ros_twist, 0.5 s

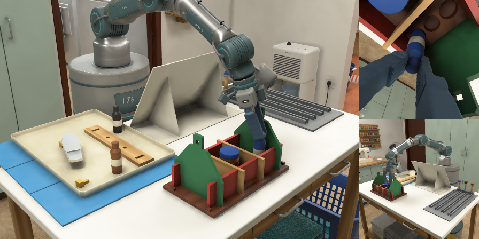R 839 7 991, 26 21 -94, -57 82 3, 19. Base. Camera 1523 -845 1513, -71 57 -41, 63 78 -1

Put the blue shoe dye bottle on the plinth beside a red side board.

twist: {linear: {x: 0.000, y: -0.001, z: -0.015}, angular: {x: 0.01, y: 0.01, z: 0.00}}
gripper: {position: 0.000}
cmd_vel: {linear: {x: 0.000, y: 0.000}, angular: {z: 0.000}}
